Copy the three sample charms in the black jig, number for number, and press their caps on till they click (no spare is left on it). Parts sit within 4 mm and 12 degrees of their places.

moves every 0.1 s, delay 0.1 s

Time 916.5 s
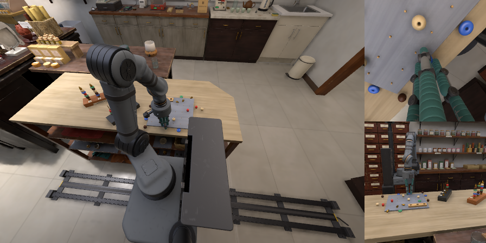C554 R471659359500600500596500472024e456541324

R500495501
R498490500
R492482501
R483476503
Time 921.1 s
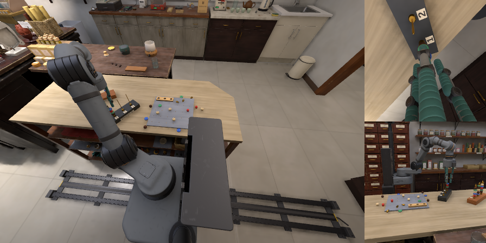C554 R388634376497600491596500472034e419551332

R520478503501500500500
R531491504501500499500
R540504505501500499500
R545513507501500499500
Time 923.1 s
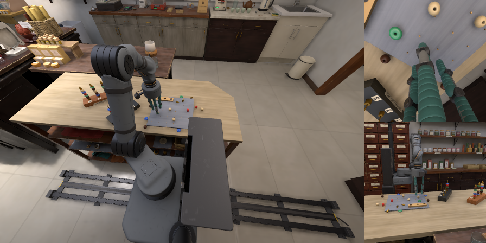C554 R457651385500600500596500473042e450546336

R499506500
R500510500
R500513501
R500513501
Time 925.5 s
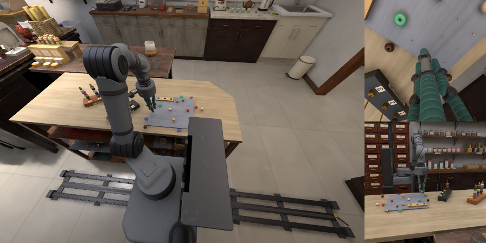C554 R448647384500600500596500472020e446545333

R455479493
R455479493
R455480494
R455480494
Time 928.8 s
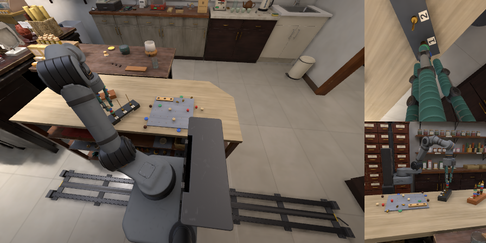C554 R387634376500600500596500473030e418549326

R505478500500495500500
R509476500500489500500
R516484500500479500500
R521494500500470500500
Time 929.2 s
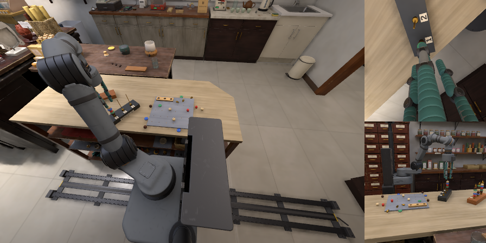C554 R390624376500600501599500485042e421547325

R525502500499466499500
R526507500499465499500
R526513500500464499500
R527517500500464499500
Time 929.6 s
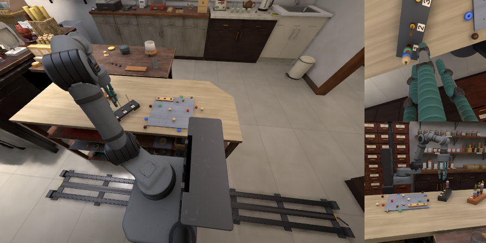C554 R401626376500600500593500537042e428544324

R527519500500464499500
R527520500500464500500
R526520499500464500500
R526520500500463499500
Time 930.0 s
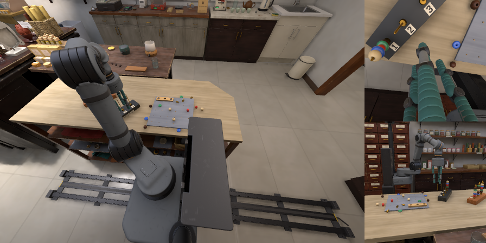C554 R413635376499600500560500580042e434542324

R526520500500463499500
R527520500500464499500
R527520500500464499500
R526520500500465499500
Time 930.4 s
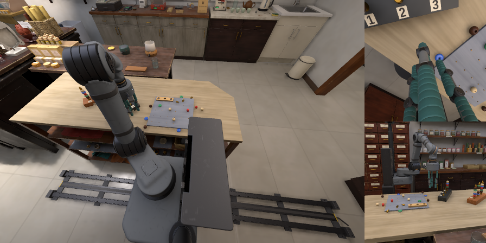C554 R425644375500600500508500600042e440542326

R523520500500468500500
R520518500500473500500
R513514499500483500500
R507509499500491499500
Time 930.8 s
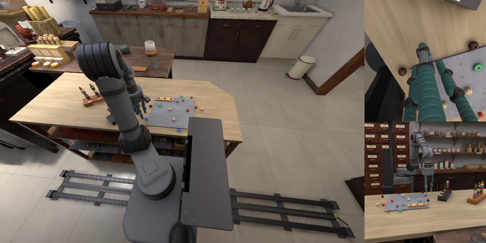C554 R434652375500600500464500593042e445542330

R502504500
hold
hold
hold
R500503500
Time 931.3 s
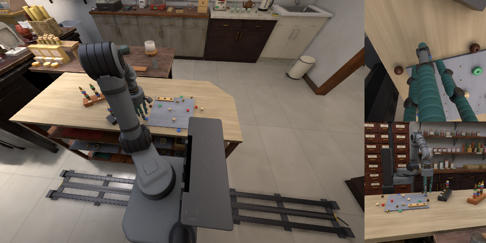C554 R435654375500600500459500591042e446542331

R500506500
R500510500
R500513500
R500513500
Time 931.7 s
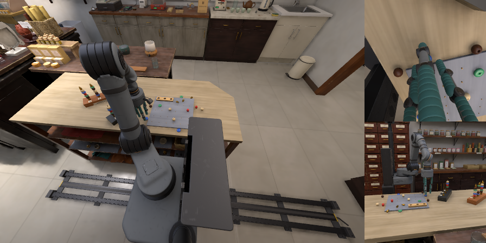C554 R435656375500600500459500591042e445543333

R500510500
R500506500
R500504500
hold
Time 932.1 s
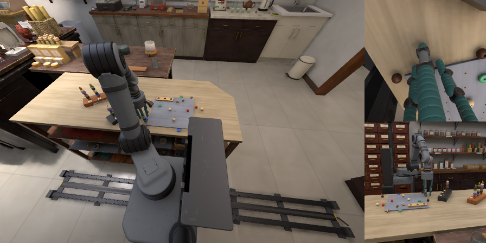C554 R435661375500600500459500591042e445544336

hold
hold
R499500500500500501479
hold
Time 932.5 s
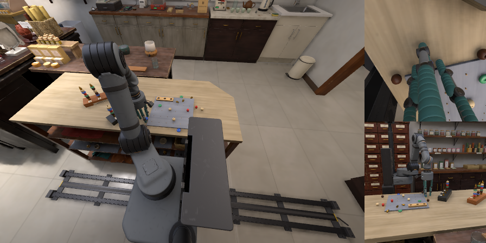C554 R435661375500600500459500591042e445544336

R500500500500500500500
hold
hold
hold
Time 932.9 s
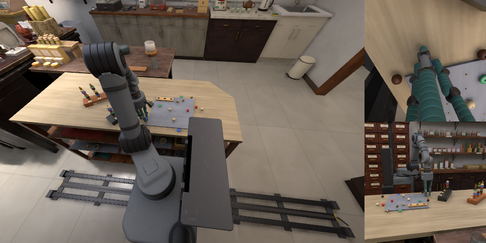C554 R435661375500600500459500591029e445544336

R500499500500500500492
R500495500
R499489500
R494480502
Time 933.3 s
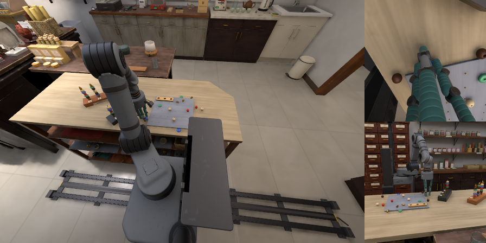C554 R435660375500600500459500591029e445544336

R487471504
R478466506
R470465509
R466466511
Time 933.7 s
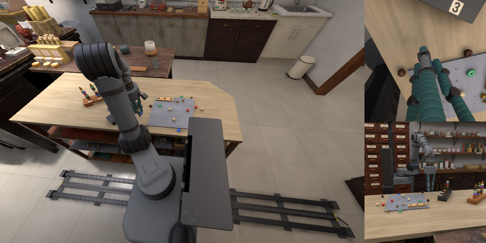C554 R428647378500600500459500591029e444542330

R464466512
R463466512
R463466512
R464466511
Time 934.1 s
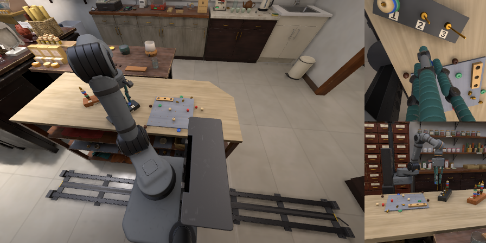C554 R413631383501600500459500591029e438543331

R464467511
R468473510
R474480508
R484490506
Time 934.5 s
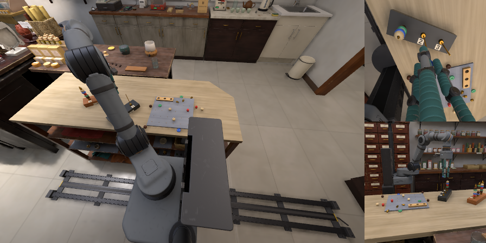C554 R398618387501600500459500591029e430548337

R493498503
hold
R500500501
hold
hold
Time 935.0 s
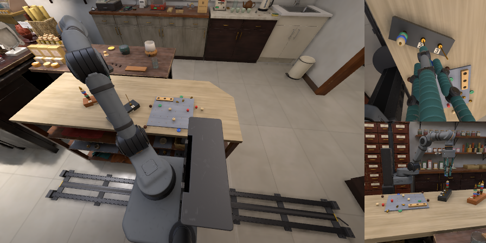C554 R395617389500600500459500591029e427550340

R500504500
R500508500
R499515501
R499520501
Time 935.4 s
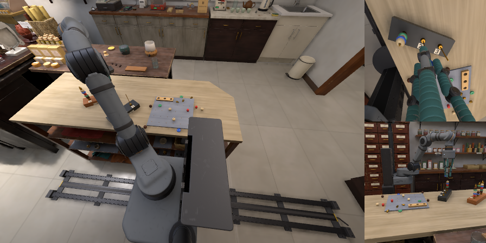C554 R395618389500600500459500591029e427550340

R499521501
R500520500
R500522500
R500526500
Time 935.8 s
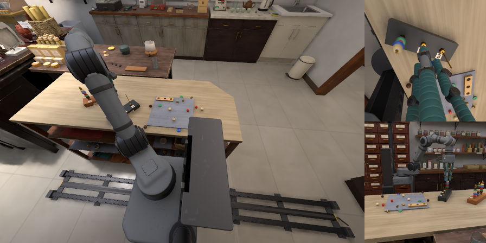C554 R395627389500600500459501591029e427550340

R500532501
R500536501
R500534500
R500528500
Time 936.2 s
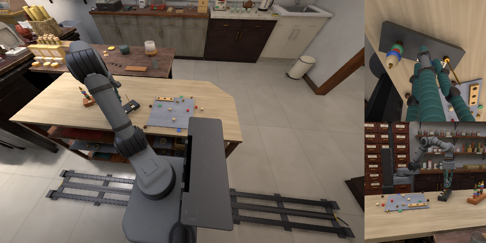C554 R395641389500600499459501591029e425552341

R500517500
R500508500500500501510
R500503500
hold
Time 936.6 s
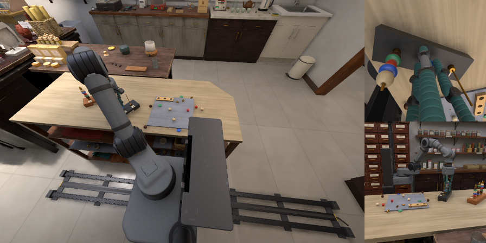C554 R395650389500600500459500591030e424553343

R500500500
hold
hold
R500493500
R500484500
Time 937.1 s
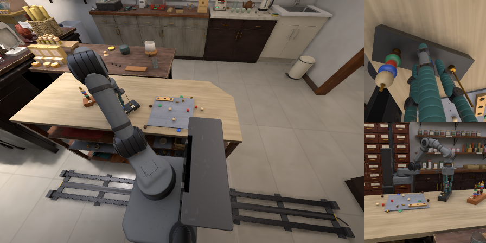C554 R395650389500600500459500591039e424553343

R500471500
R501460500
R503454500500500499500
R507454501500501499503
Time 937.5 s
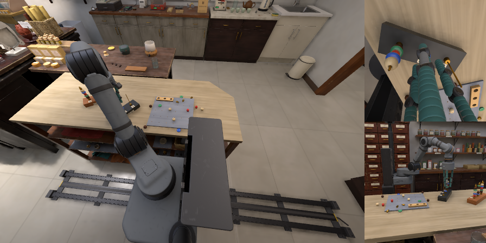C554 R395638389499600500459500591039e426551340

R516460505500504500500
R526469508499506500500
R535486510499507500500
R537503511499508500500
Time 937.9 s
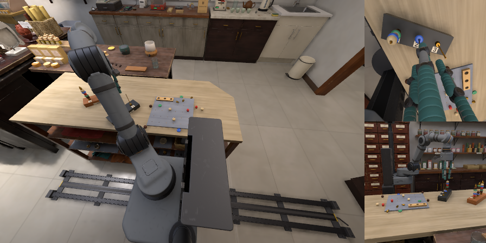C554 R402620391500600501464499593042e432548340

R537519511499508499500
R537530511500508499500
R536535511500508500500
R536534510500508500500
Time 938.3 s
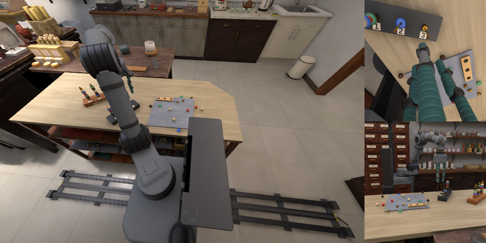C554 R418627396500600500475500597042e439547341

R536534510500507500500
R534534510501507500500
R531533510501507499500
R526529508501506499500
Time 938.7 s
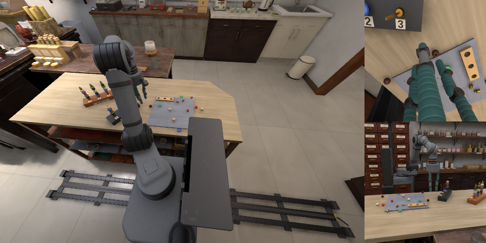C554 R434643400499600500487500599042e446548346

R517521505
R508512502500502500500
R503505501
hold
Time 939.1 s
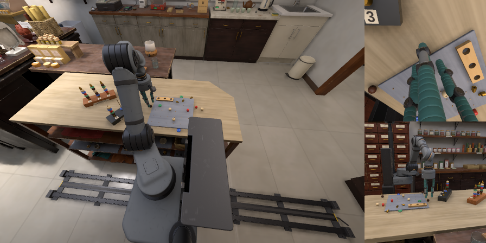C554 R441652402500600500493500600042e448551351

R500499500
hold
hold
hold
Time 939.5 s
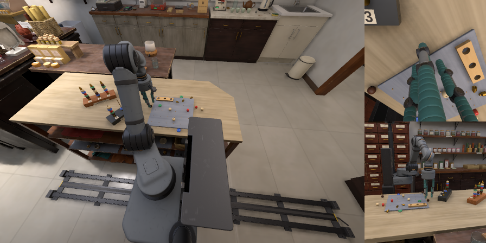C554 R442653403500600500493500600042e449551351

R500503500500500500490
R500506500
R499510501
R499512501
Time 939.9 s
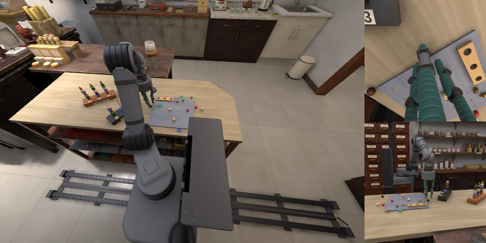C554 R442654403500600500493500600033e448551352

R500512500
R500510500
R500507500
R500504500
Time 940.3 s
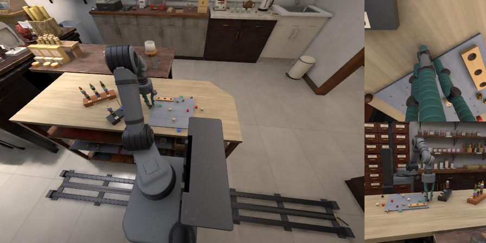C554 R441659403500600500493500600032e448553354

hold
R500501500500500500479
hold
hold
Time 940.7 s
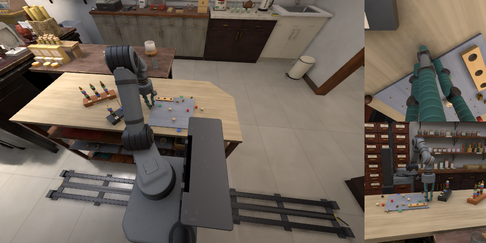C554 R442660403500600500493500600029e448553354

R499500500
hold
hold
hold
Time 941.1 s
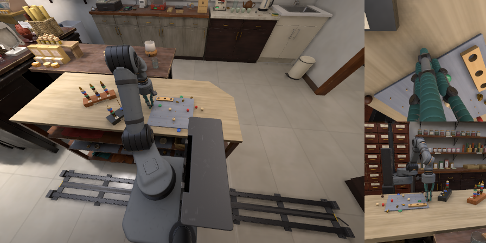C554 R441660403500600500493500600020e448553354

hold
R500498500
R500493500
R497485499
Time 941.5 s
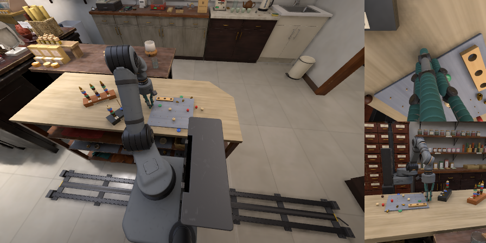C554 R441659403500600500493500600020e448553354

R491476496
R481470493
R471468490
R464468488
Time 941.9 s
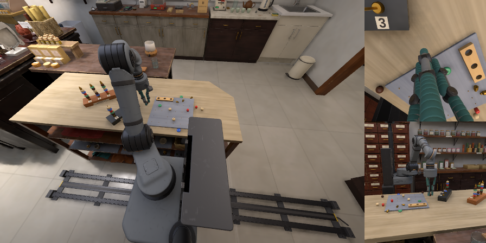C554 R436648401500600500493500600020e446550349

R462469487
R461470487
R461470487
R461470487
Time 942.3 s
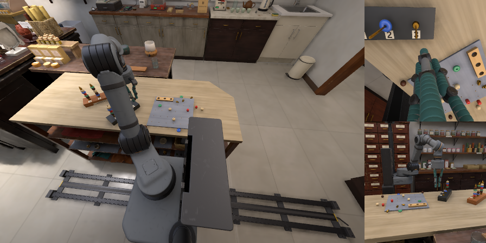C554 R419634395501600500493500600020e439547342

R460469487
R463473488
R469480489
R478488493
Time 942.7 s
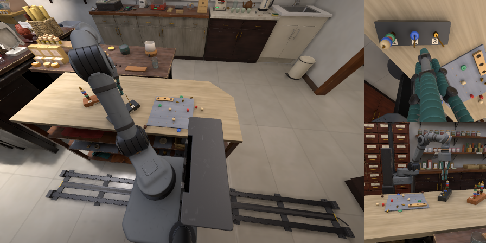C554 R403621390501600500493500600020e432548339

R487496496
hold
R499501500500500501500
hold
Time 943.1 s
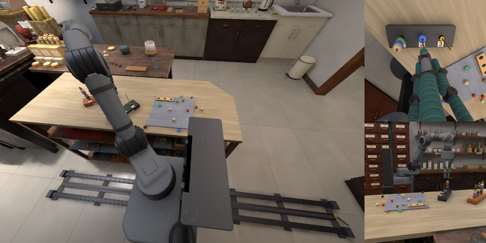C554 R398619388501600500493500600020e429549338

hold
R500503500
R500508500
R500513500
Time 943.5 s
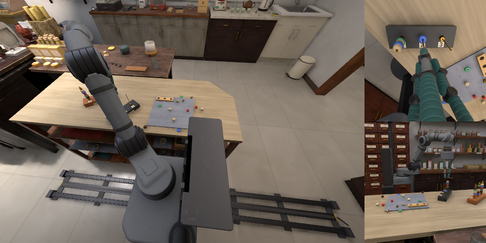C554 R398620388500600500493500600020e429549338

R499516501
R500519501
R500523500
R500529499
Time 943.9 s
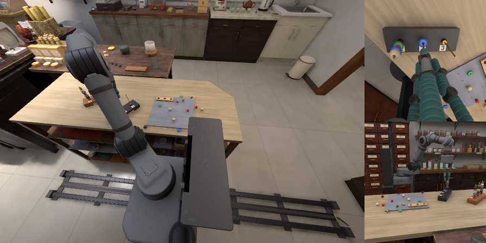C554 R398628389500600500493500600020e428549338

R499534500
R499533500
R500527500
R501517500
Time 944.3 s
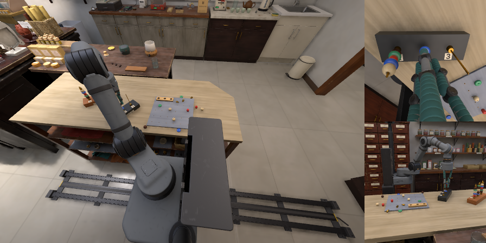C554 R398643388500600500493500600020e426551340

R500508500500499500510
R500503500
R500501500500500500500
R500500500
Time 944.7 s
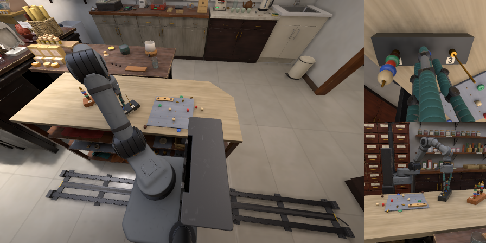C554 R398646389500600500492500600030e426551341

hold
hold
hold
R500492500
R500483500
